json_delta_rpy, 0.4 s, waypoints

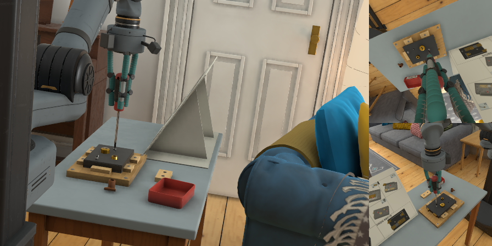R 659 -88 175, -1 0 -100, 92 38 -1, 28. Camera -883 -416 529, 97 9 -24, 13 -98 12

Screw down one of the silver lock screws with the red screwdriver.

{"arm": {"position": {"x": 0.9, "y": -1.1, "z": -2.2}, "rotation": {"roll": 0.1, "pitch": 0.0, "yaw": 0.1}, "grip": 0.00}}
